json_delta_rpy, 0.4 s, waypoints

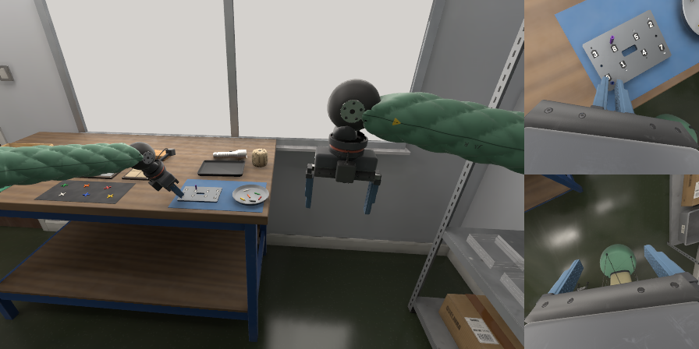R 639 -49 231, 0 0 -100, 0 -100 0, 110. L 905 476 32, 41 -27 -87, -56 -83 0, 13. Camera 153 21 551, 87 17 -47, 19 -98 0

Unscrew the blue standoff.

{"right": {"position": {"x": 0.4, "y": 0.0, "z": -0.5}, "rotation": {"roll": 0.0, "pitch": 0.1, "yaw": 0.0}}, "left": {"position": {"x": 2.1, "y": -0.5, "z": 0.0}, "rotation": {"roll": -0.2, "pitch": 0.1, "yaw": -33.5}}}
